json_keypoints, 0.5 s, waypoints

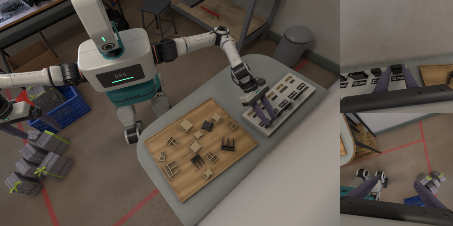R 330 -350 232, 0 0 -100, 0 -100 0, 128. L 468 605 69, 72 36 -60, 45 -90 0, 39. Base. Camera 746 157 833, -50 2 -87, 23 97 -11
{"right": {"points": [330.3, -350.0, 351.5, 330.2, -275.9, 231.6, 330.2, -423.9, 231.5]}, "left": {"points": [382.1, 562.2, 140.8, 481.3, 578.5, 69.0, 455.0, 631.3, 68.9]}, "base": [0.0, 0.0, 0.000]}

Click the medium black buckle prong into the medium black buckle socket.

{"right": {"points": [330.2, -350.2, 351.8, 330.0, -276.0, 231.9, 330.1, -424.0, 231.8]}, "left": {"points": [382.7, 562.3, 142.1, 472.7, 596.0, 69.5, 463.7, 614.0, 69.5]}}
